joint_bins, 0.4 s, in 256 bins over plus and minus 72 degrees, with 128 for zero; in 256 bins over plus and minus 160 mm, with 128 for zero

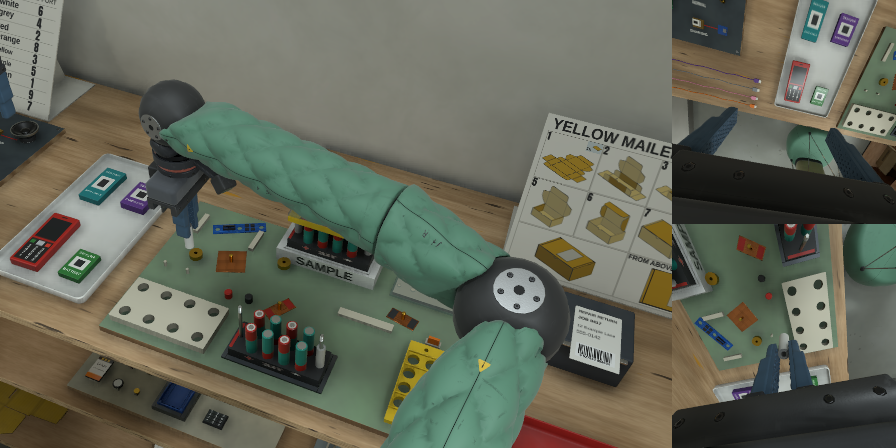R joints 107 16 -93 93 -75 91 -12, 742 122 986, 0 0 -100, -100 3 0, 13. L joints 104 61 -75 94 99 -116 35, 748 477 1112, 0 0 -100, 0 -100 0, 110. Torso joints 479. Camera 122 -286 1689, 70 19 -69, 33 -94 7

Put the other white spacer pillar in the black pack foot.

129 145 128 148 129 128 131 0 128 128 128 128 128 128 128 255 128
